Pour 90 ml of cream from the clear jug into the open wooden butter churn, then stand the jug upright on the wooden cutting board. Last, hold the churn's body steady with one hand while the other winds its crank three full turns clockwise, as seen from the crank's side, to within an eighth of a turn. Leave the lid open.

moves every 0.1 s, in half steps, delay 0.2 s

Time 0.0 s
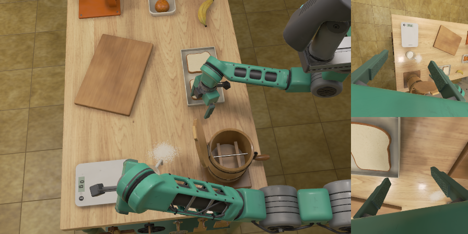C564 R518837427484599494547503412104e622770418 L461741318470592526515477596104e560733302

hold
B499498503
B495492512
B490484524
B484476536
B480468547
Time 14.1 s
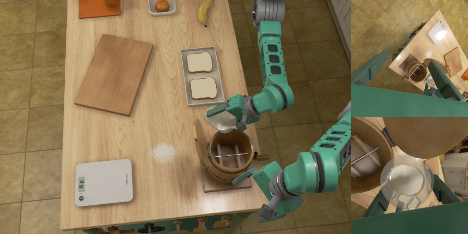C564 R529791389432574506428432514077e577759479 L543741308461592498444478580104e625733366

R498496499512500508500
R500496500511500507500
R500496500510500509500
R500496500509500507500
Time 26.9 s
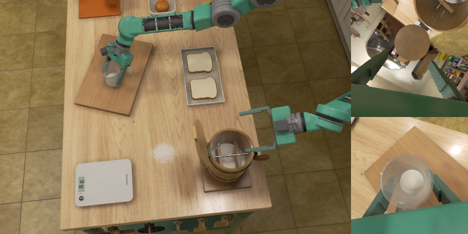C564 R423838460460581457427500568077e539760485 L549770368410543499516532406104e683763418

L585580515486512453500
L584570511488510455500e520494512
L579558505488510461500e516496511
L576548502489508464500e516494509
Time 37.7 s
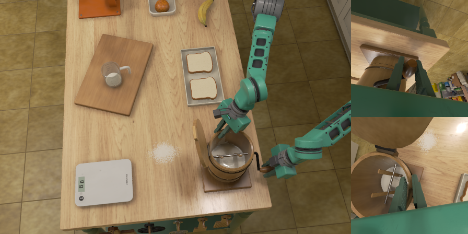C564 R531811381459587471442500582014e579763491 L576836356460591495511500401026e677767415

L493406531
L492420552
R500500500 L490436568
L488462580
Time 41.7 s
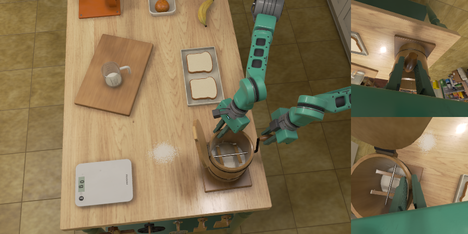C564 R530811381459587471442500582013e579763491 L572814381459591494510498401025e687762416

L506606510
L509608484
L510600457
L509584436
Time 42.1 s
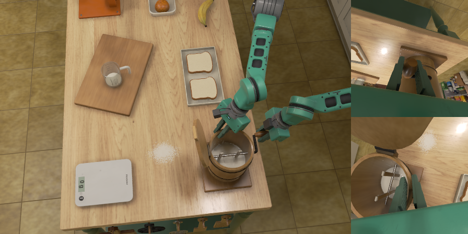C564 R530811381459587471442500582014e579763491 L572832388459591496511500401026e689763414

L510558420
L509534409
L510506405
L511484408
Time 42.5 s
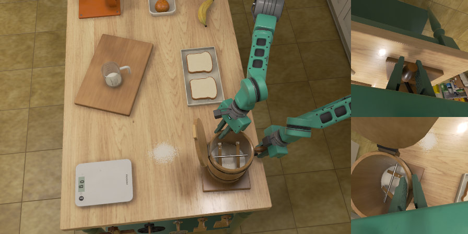C564 R531811381460587471442501582015e579763491 L574847376460591495511500401026e684766415

L510458418
L509440430
L508422450
L505410468
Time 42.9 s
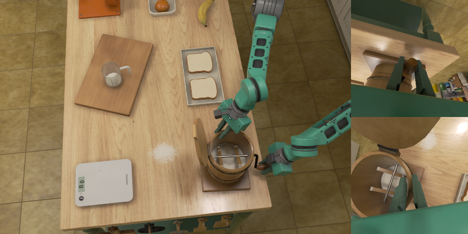C564 R531811381460587471442501581015e579763491 L575843360460591495511500401026e678767415

L502402494
L498400516
L493408542
L489422563
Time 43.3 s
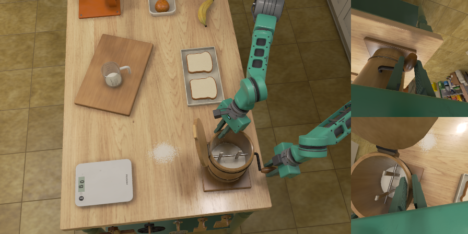C564 R531811381460587471442500582014e579763491 L576826355460592495511499401026e677765415

L487446584
L486474596
L488506603
L491532599
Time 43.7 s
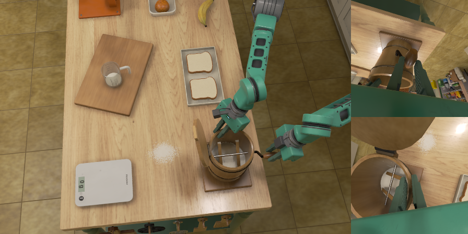C564 R530811381459587472442499582013e579763491 L575811365460591493511497401025e681762416

L493558587
L497576572
L499592549
L502606530
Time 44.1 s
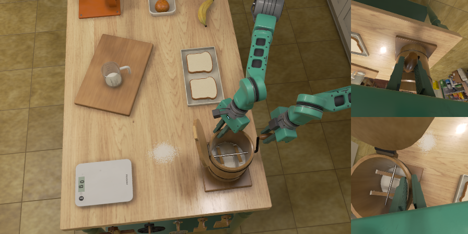C564 R530811381459587471442500581013e579763491 L572815382459591494511499401025e688761415

L506610500
L509610474
L510594449
L510576434
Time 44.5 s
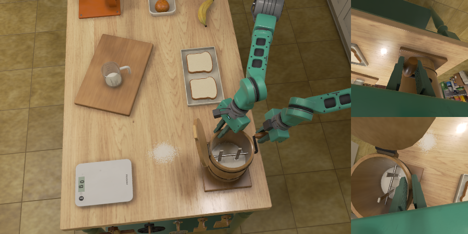C564 R530811381459587471442500582013e579763491 L572834387459591495511500401026e689763414

L510552426
L510530428
L508514450
hold
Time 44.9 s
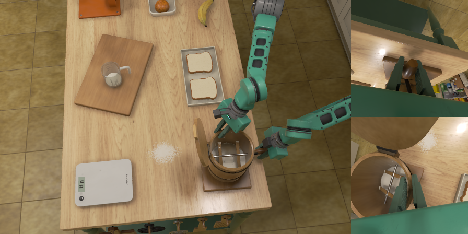C564 R531811381460587471442500582014e579763491 L574847375460591495511500401026e684766415

hold
hold
R500500500500500500500 L500500500500500500500
hold
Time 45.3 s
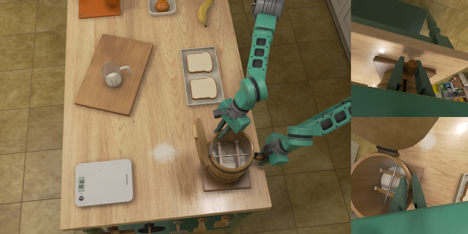C564 R531811381460587471442500581014e579763491 L574848371460591495511499401025e682767415

hold
hold
R500500500500500500500
hold
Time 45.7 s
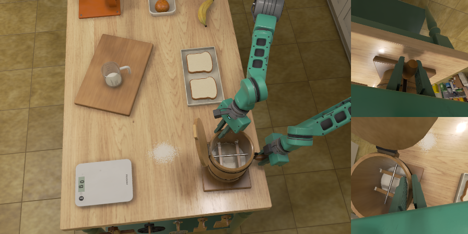C564 R531811381459587472443500582013e579763491 L574848371460591495511499401025e682767415

hold
hold
R500500500500498500529 L500500500500500500533
hold
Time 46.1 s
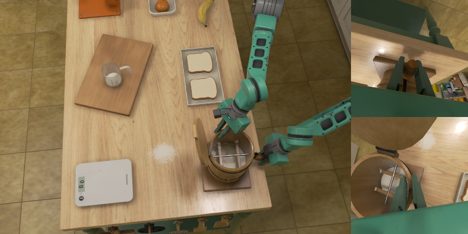C564 R531811381459587472444500583013e579763491 L574848371460591495511499401025e682766415

hold
hold
hold
hold
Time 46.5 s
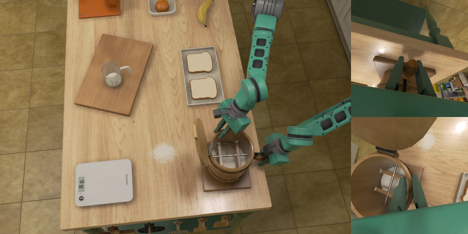C564 R531811381459587472444500583019e579763491 L574848371460591495511499401031e682766415

hold
hold
R502496501500498500500 L502496501
R507482506500496500500 L508482500
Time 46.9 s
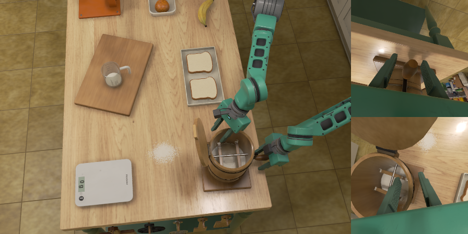C564 R531811381459587472443500582042e579763491 L574848371460591495511499401058e682766415

R515464513500496500500 L519464499502500501500
R528442520 L529440500
R535426524 L536422504
R538416527 L538412506
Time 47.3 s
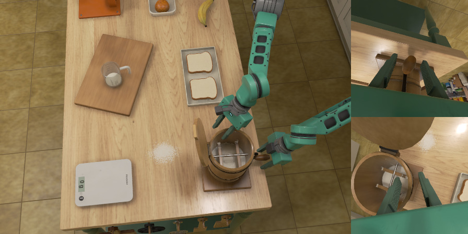C564 R533807383460587471441500581042e579763493 L576843371459591496511500401058e683766416

R536422527 L536420506
R528438520 L526436503
R520460512 L518458501
R509482507 L510480501
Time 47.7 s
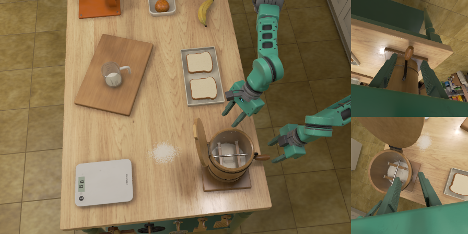C564 R540791388460587470441501581042e579760497 L584827372459591496511500401058e691761421

hold
R500500500
hold
hold
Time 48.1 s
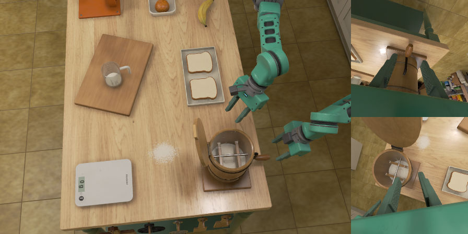C564 R542787389460587471441500581042e579759498 L585823372459591496511500401058e693760423

R500502500
hold
R500502500
hold
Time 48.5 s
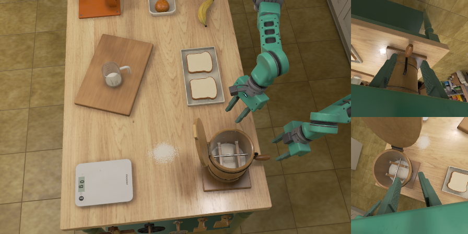C564 R542787389460587471441500581042e579759498 L585823372459591496511500401058e692760423

hold
hold
hold
hold
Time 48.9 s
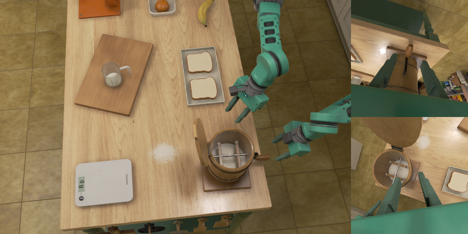C564 R542787389460587471441500581042e579759498 L585823372459591496511500401058e692760423

hold
hold
hold
hold
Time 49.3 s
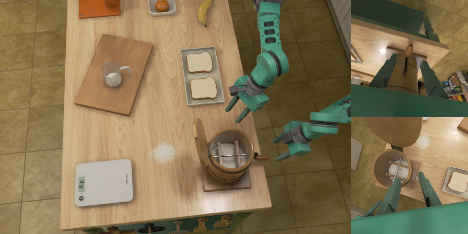C564 R542787389460587471441500581042e579759498 L585823372459591496511500401058e692760423

hold
hold
hold
hold
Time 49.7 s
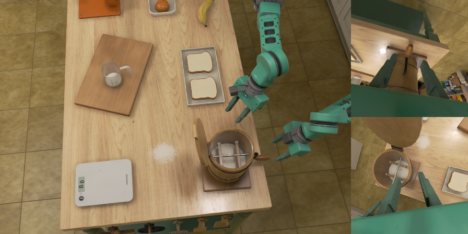C564 R542787389460587471441500581042e579759498 L585823372459591496511500401058e692760423

hold
hold
hold
hold
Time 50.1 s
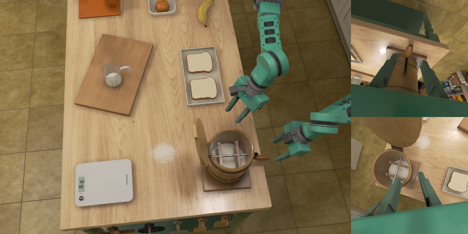C564 R542787389460587471441500581042e579759498 L585823372459591496511500401058e692760423

done
